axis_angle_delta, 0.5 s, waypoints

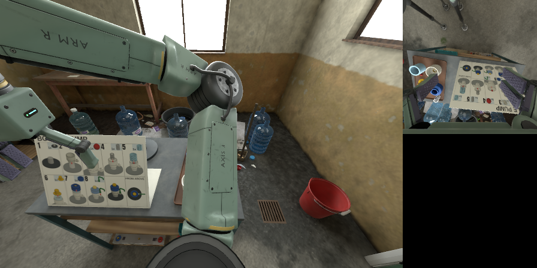R 423 253 371, 0 0 -100, 0 100 0, 120. Base. Camera 241 -7 588, 76 -7 -65, -10 -100 0

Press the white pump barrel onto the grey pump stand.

position: 0.0 -0.1 0.0
base: 0.9 6.1 -7.0
